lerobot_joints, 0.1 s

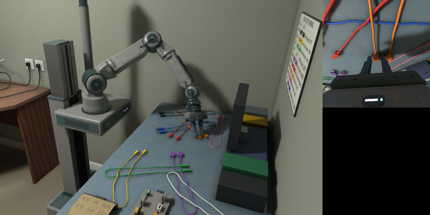R joints -47 55 -43 100 25 25 45, 634 78 21, 30 -32 -90, 71 70 -1, 27. Torso joints 522. Base. Camera 838 -1073 710, -31 85 -43, 93 36 3
{"j1.pos": -46.6, "j2.pos": 55.4, "j3.pos": -43.2, "j4.pos": 99.8, "j5.pos": 24.9, "j6.pos": 24.7, "j7.pos": 45.4, "grip.pos": 24, "t1.pos": 521.8, "forward.pos": 0.0, "left.pos": 0.0, "turn_left.pos": 0.0}

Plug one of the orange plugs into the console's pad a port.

{"j1.pos": -46.1, "j2.pos": 55.4, "j3.pos": -42.6, "j4.pos": 99.6, "j5.pos": 25.2, "j6.pos": 24.7, "j7.pos": 45.2, "grip.pos": 0, "t1.pos": 521.8, "forward.pos": 0.0, "left.pos": 0.0, "turn_left.pos": 0.0}
